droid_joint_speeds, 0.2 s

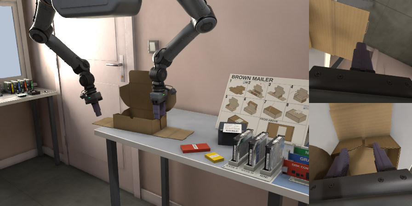R joints 62 12 -121 84 -50 -25 70, 340 -61 884, 2 0 -100, -100 -1 -2, 53. L joints 24 54 -69 75 -39 -7 92, 345 346 839, 5 -28 -96, 3 96 -28, 0. Torso joints 671. Base. Camera -906 -747 1307, 84 48 -25, 49 -87 -3

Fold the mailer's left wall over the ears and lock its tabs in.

[0.00, 0.00, 0.00, 0.00, 0.00, 0.00, 0.00, 0.43, 0.03, -0.36, -0.05, -0.90, 0.03, 0.59, -0.39, 1.00, 0.001, 0.000, 0.000, 0.00]
